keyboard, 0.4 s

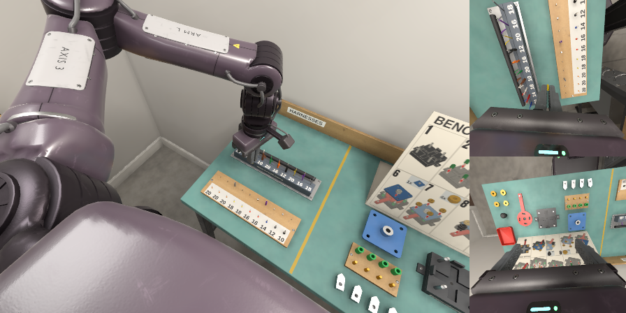R 533 318 75, 0 100 0, -82 0 57, 110. L 48 518 364, -1 100 0, -75 -1 -66, 4. Base. Head 35 54. Camera 639, 0 81 58, 100 0 0

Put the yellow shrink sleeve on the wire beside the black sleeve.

R> s1 L> d87 r1 s4 x4
